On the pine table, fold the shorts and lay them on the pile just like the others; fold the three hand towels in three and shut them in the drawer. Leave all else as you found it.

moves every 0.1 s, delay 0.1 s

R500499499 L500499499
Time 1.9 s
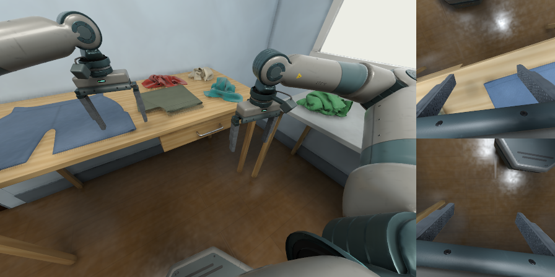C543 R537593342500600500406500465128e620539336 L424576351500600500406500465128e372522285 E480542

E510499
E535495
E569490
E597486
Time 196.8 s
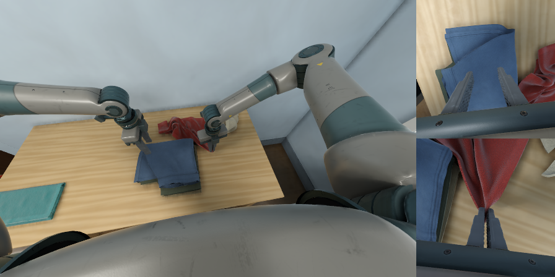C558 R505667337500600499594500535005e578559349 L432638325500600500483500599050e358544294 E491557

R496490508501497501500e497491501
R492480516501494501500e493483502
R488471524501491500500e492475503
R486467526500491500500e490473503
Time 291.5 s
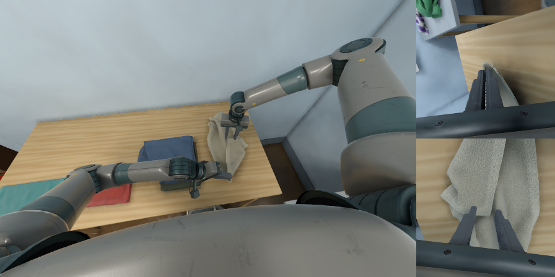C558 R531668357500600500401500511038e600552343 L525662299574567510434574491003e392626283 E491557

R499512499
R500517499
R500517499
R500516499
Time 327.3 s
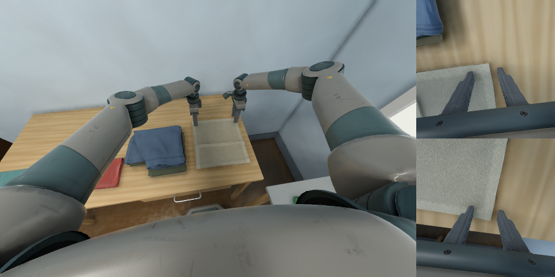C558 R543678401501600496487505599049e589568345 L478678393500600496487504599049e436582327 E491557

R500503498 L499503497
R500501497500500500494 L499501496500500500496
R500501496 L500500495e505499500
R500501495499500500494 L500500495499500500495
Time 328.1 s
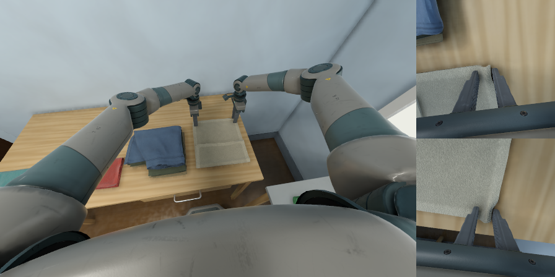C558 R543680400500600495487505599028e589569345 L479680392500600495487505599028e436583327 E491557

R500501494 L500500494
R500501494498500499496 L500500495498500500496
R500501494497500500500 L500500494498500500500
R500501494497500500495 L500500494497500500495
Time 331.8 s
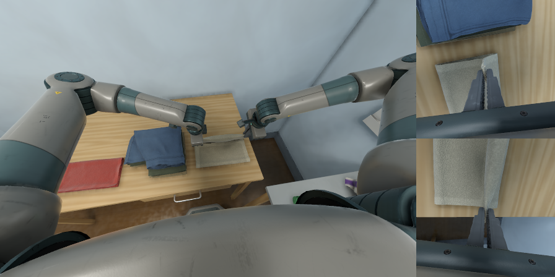C558 R549655351496596527487472595006e628553326 L485655343496596527487472595006e406566327 E491557

R503516470506500501500 L503517470506500500500
R502517472506500501500e509533487 L503518472506500500500
R502518474506500501500 L503519475505500501500
R502518478506500501500 L502519477505500501500
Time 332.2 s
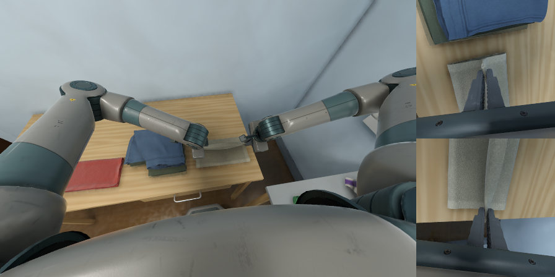C558 R551660342495594533487466593006e630561323 L486660333496594534487466593006e410573326 E491557

R502518481506500501500 L502518480505500501500
R501516484 L501516483505500501500
R500515485504500500500 L501515486504500500500
R500513488503500500500 L501513488504500500500
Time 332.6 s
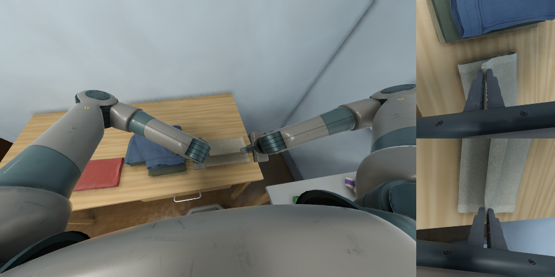C558 R551666336494592539488461591006e632570319 L487666327495592539488461591006e413580325 E491557

R499512489503500500500e502521491 L501512490503500500500
R495510491503499501500e508531480 L500510492503500500500
R496509493e514542466 L500508494
R501507496502500500500e518546456 L499507496502500500500
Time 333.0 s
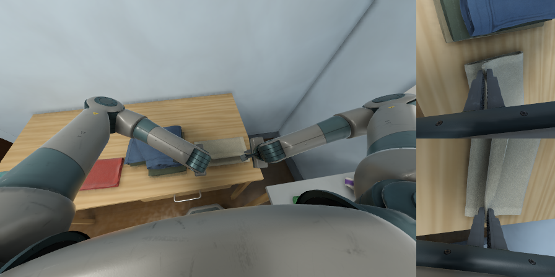C558 R551671333494591542488458590006e632577317 L488670324494591542488458590006e416585324 E491557

R505504498e516535461 L499505497
Re511521474
hold
R500499500501500500500
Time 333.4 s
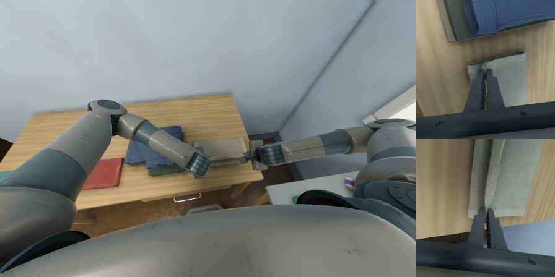C558 R552673332494590543488457589006e637588306 L488672324494590543488456589006e416587324 E491557

hold
hold
hold
hold
L500499499
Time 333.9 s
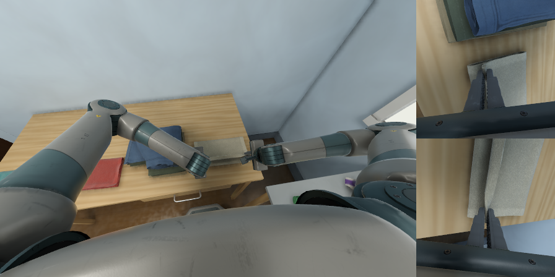C558 R552672332494590543488456589006e637589304 L488672323494590543488456589006e416587324 E491557

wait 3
R500499499500500500518 L500500499501500500518
hold
hold
R499499499 L499499499500500500500
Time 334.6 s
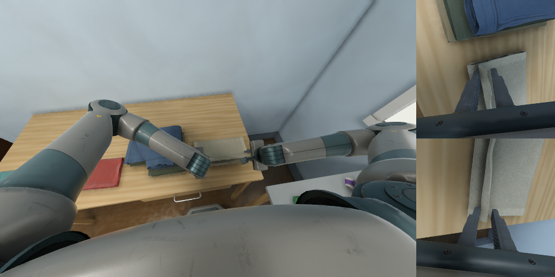C558 R552673332494590543488456589024e638589304 L488672324494590544488456589024e417587324 E491557

hold
hold
R499499497499500500500 L500499498499500500500
R500499494497500499500 L500499494496500500500
R500499490493500499500 L501499490493500499500
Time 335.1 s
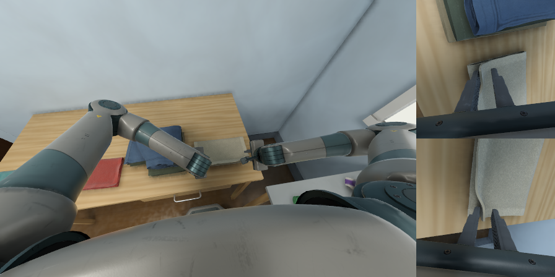C558 R552673332494590543488456589024e638589304 L488672323494590543488456589024e416587324 E491557

R501500487490500498500 L501500487490500499500
R501500484488500498500 L501501484488500498500
R501501482487500498500 L501501483487500498500e492494500
R502501480486500498500 L501502481486500498500
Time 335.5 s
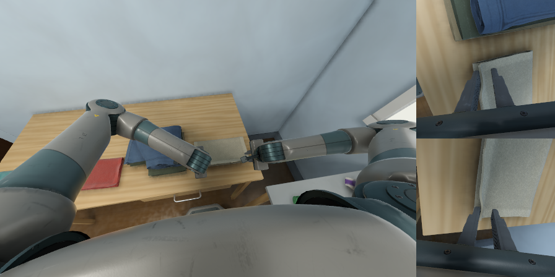C558 R552673329495593535487465593024e637588305 L488673320495593535488464593024e415586324 E491557

R502502479486500498500 L502502479486500498500
R502502478486500498500 L503502478486500498500
R502502477486500498500 L503502477486500498500
R502499478486500498503 L502500478486500498503
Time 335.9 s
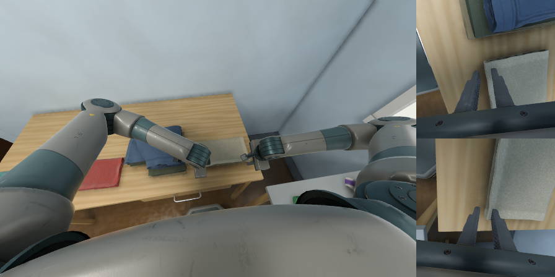C558 R553674323497598521487479597024e637586307 L489673314497598521487479597024e413585323 E491557

R502495481486500498500 L501495480486500498500
R501487485487500498503 L501487485487500498503
R500476491488500498500 L500476491488500498500
R499467498489500499504e497478513 L500467499489500498504
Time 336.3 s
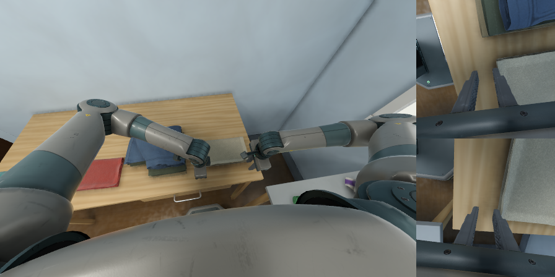C558 R554673317499600506486494599030e636584309 L490673308499600506487494599030e411585323 E491557

R498458507490500499500 L498459507490500499500
R497459512492500499500 L498460512492500499500
R498470510 L498471509
L499484505
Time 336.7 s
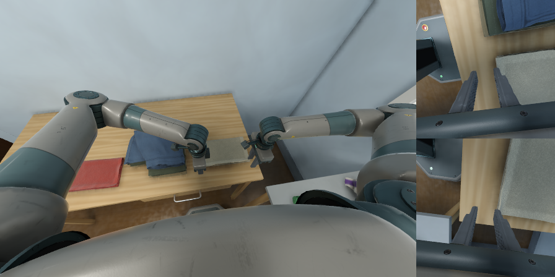C558 R554662318500600496486504599034e636577312 L490662310500600495487505599034e407577324 E491557

hold
hold
hold
R499499499
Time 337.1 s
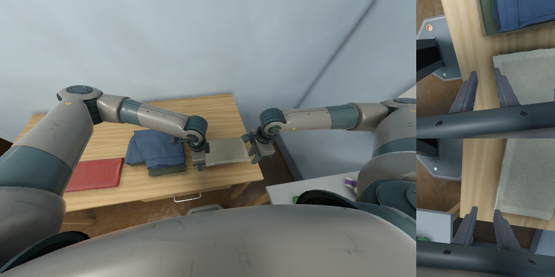C558 R554658320501600493486507599034e636575314 L490658311501600493487507599034e407574325 E491557

B498500500
B490500500
B476500500
B462500500
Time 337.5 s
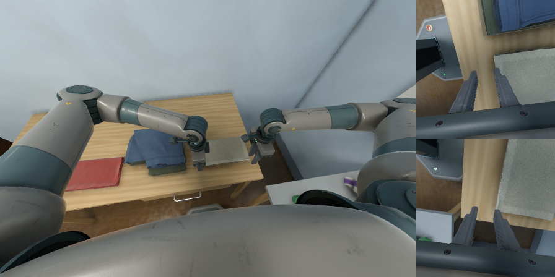C558 R554658319501600493486507599034e636575313 L490658310501600493487507599034e407574324 E491557

B451500499
B443500499
B438500499
B437500499
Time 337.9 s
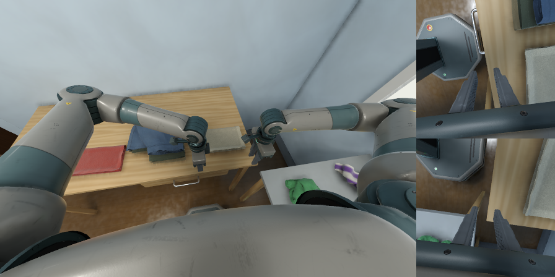C558 R554658319501600493486507599034e635575317 L490658310501600493487507599034e406574328 E491557

B440500499
B447500499
B457500499
B468500500
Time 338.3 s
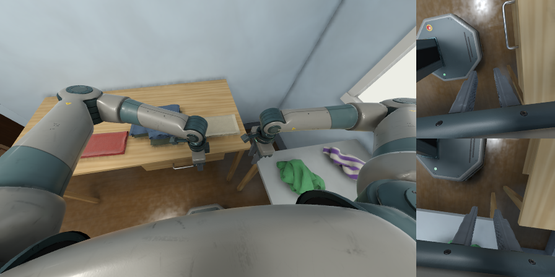C558 R553658320501600493486507599034e635575317 L490658312501600493487507599034e406575328 E491557

B482500500
hold
hold
hold
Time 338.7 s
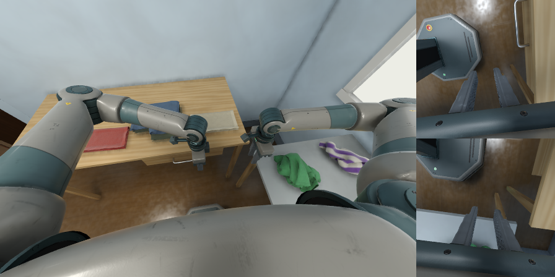C558 R553658321501600493486507599034e635575315 L489658312501600493487507599034e406575326 E491557

hold
hold
hold
hold
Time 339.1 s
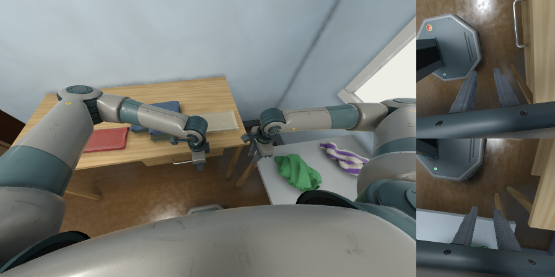C558 R554658320501600493486507599034e636575314 L490658311501600493487507599034e407574325 E491557

hold
hold
hold
hold
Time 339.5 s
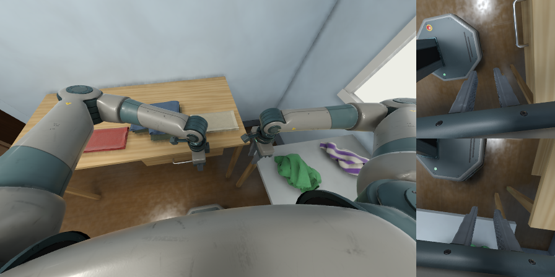C558 R554658320501600493486507599034e636575314 L490658311501600493487507599034e407574325 E491557

hold
L485508504506500501500
L472518509511499501500
L460526513515499502500
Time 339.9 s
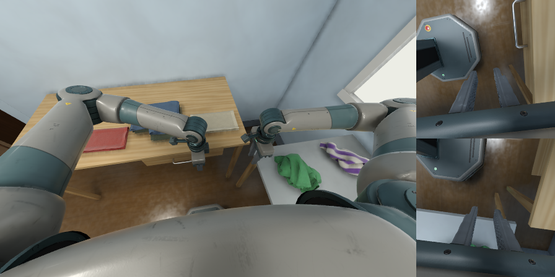C558 R554658320501600493486507599034e635575314 L488659312500600496487504599034e406574325 E491557

L458528514517499502497
L459528515518499503500
L462528515518499503500
L467528516518499503500
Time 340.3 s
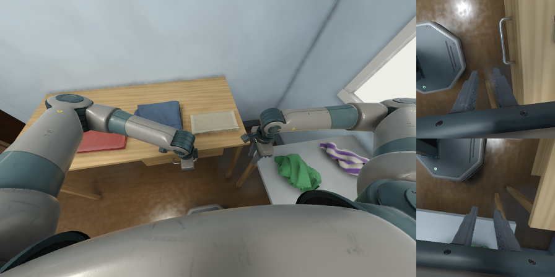C558 R554658320501600493486507599034e636575314 L476668317498599513486487598031e397578320 E491557

L472527516518499502500
L478527516518499502500
L483526516518499502500
L489527514514499502500e502522492
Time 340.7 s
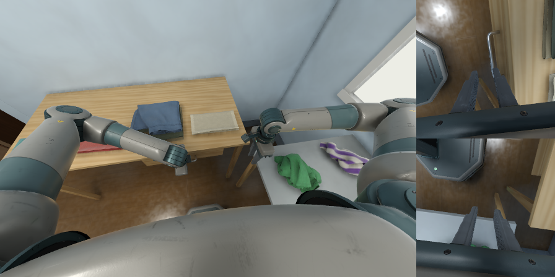C558 R554658320501600493486507599034e636575314 L467677322495595532485468594031e392585315 E491557

L493527513
L496527512506500501500
L497527512
L497527511503500500500
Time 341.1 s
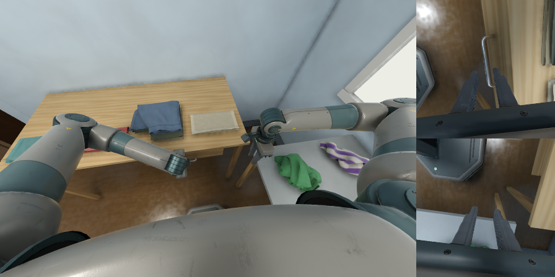C558 R554658320501600493486507599034e636575314 L465685326493591541485458590031e392591313 E491557

L497526511503500500500
L498526510
L498525509503500500500e506511497
L498518506e506508498
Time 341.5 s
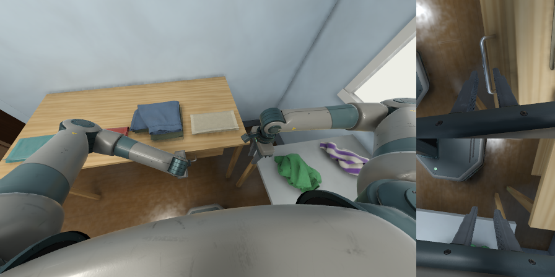C558 R554658320501600493486507599034e636575314 L464694330493590544485456589031e393596311 E491557

Le504504499
L499503501
L499501500500500500500
hold
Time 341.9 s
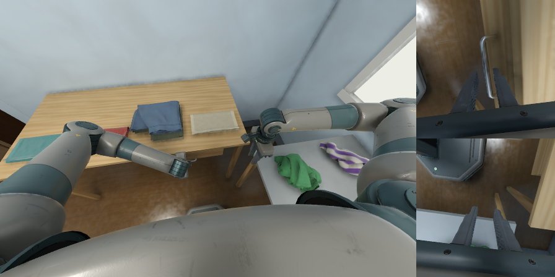C558 R554658320501600493486507599034e636575314 L464698331493589545485454588031e395598310 E491557

hold
L499504502
L499510506
L498515508
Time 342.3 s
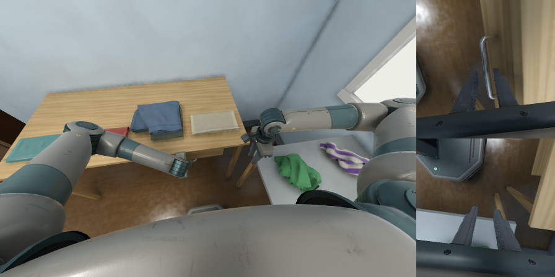C558 R554658320501600493486507599034e636575314 L464699332493589545485455588031e395598310 E491557

L498517510
L498517510
L498516509
L498512506
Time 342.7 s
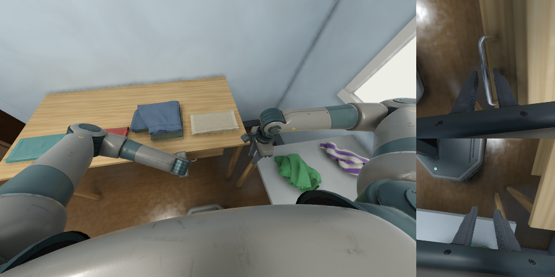C558 R554658320501600493486507599034e636575314 L463704335493589545485455588031e396600310 E491557

hold
L499502501
L500500500500500500469
hold
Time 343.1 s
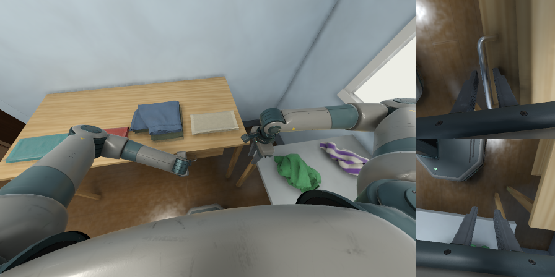C558 R554658320501600493486507599034e636575314 L463706336493589545485455588031e396601309 E491557

hold
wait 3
L500499497
L500499494
L501499491
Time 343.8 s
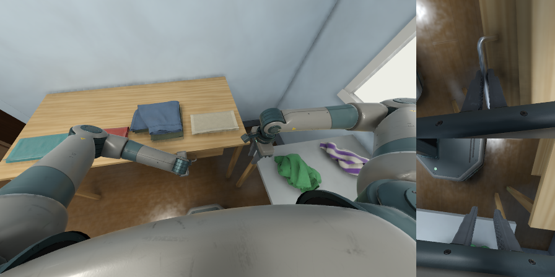C558 R554658320501600493486507599034e636575314 L463706337493589545485455588011e396601309 E491557

L502499487
L503499482
L504499476
L505500469e502506497
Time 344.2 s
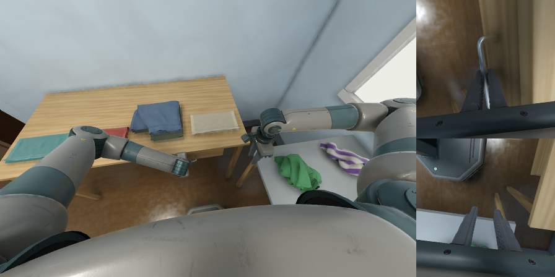C558 R554658319501600493486507599034e636575313 L463706335492589545485454587011e396602308 E491557

L505500465498501500500
L506500461
L506500458
L507500455497501500500
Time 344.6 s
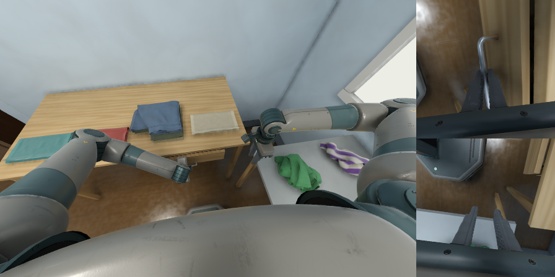C558 R554658319501600493486507599034e636575313 L465706327492589546485454587011e397604307 E491557

L507500453
L507500453e504514492
L507500452497501500500e505514492
L507500453
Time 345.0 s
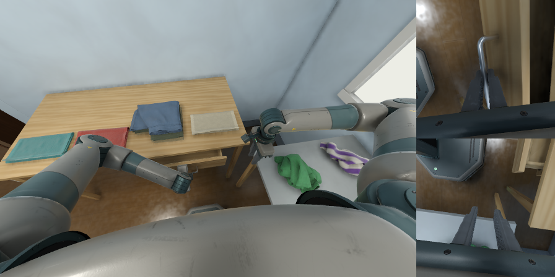C558 R554658319501600493486507599034e636575313 L467706316492589545485454588011e398609304 E491557

L507500453e501520484
L507500455497501500500e498524478
L506500458e497523478
L505500461497501500500e499518483
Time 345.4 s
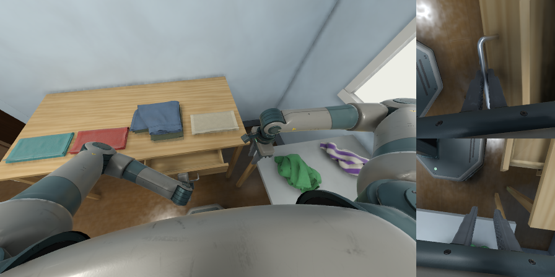C558 R554658319501600493486507599034e636575313 L468707305492589544485455588011e399615299 E491557

L505500465
L504500469
L503500473
L503500476
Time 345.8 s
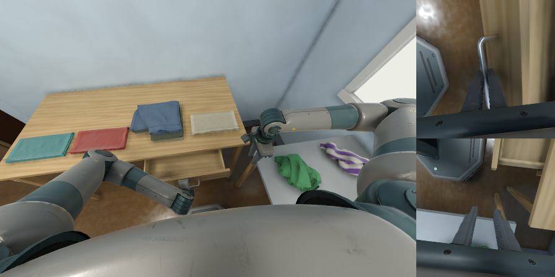C558 R554658319501600493486507599034e636575313 L470707298493590544485456588011e399620295 E491557

L503500478
L502500482
hold
hold
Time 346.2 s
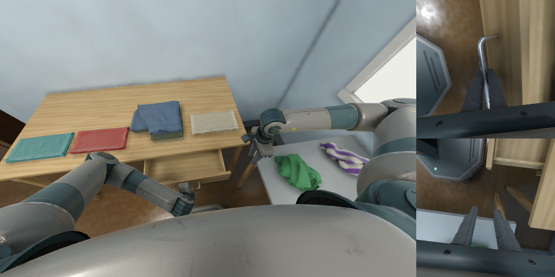C558 R554658319501600493486507599034e636575313 L470707294493590544485456588011e400622293 E491557

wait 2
L501500486497501500500
L502500482
L502500479496501499500
L502500479
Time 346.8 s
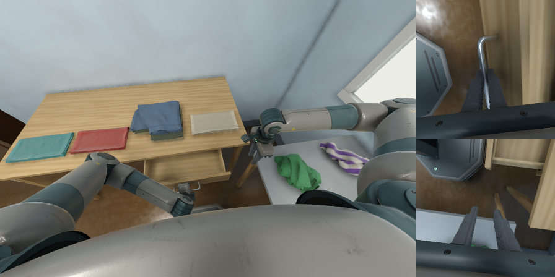C558 R554658319501600493486507599034e636575313 L470707293493590543485456589011e400622293 E491557

L502500482
hold
L501500488
hold
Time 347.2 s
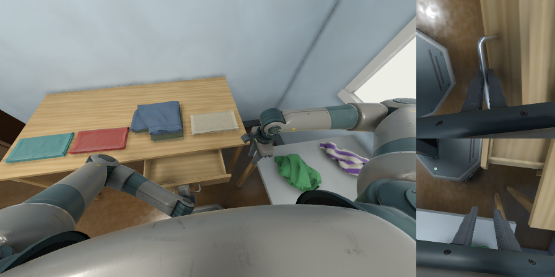C558 R554658319501600493486507599034e636575313 L471707290493590542484457589011e400624292 E491557

hold
hold
L502500483497501500500
L503500475496501500500e504505497
L504500468e505508495
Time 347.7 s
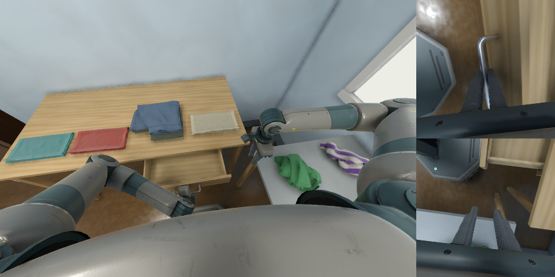C558 R554658319501600493486507599034e636575313 L471707289493591542484458589011e400624291 E491557

L504500466495501499500e505508494
L504500466
L504500468495501499500
L504500469
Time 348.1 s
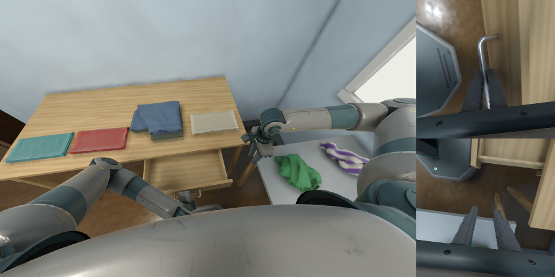C558 R554658319501600493486507599034e636575313 L472706282493592539484460590011e401626290 E491557

L504500470495501499500
L503500471
L503500473495501499500
L503500475
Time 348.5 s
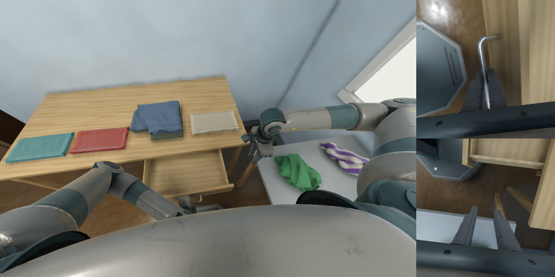C558 R554658319501600493486507599034e636575313 L473706276494593537484463591011e403629287 E491557

L503500476496501500500
L503500477496501500500
L502500477496501500500e504504497
L502500479496501500500
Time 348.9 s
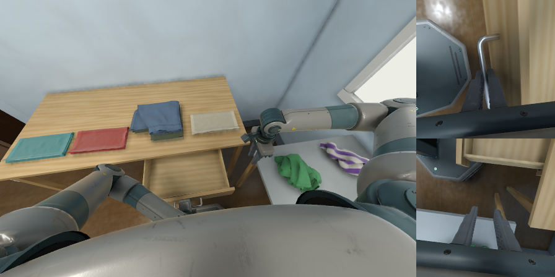C558 R554658320501600493486507599034e636575313 L474706272494594535484465592011e403630285 E491557

L502500480496501500500
L502501481496501500500
L501501483
L501501485
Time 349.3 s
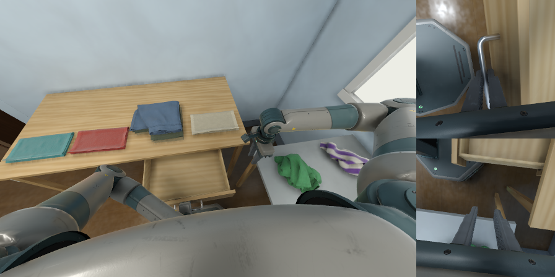C558 R554658320501600493486507599034e636575313 L475706268495594533484466593011e404631284 E491557

L501501487497501500500
hold
hold
hold
L499500495498501500519
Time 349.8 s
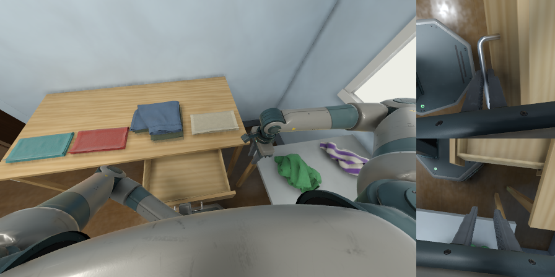C558 R554658320501600493486507599034e636575313 L475707267495594532484467593011e404632284 E491557

L499500498
hold
L498500504
hold
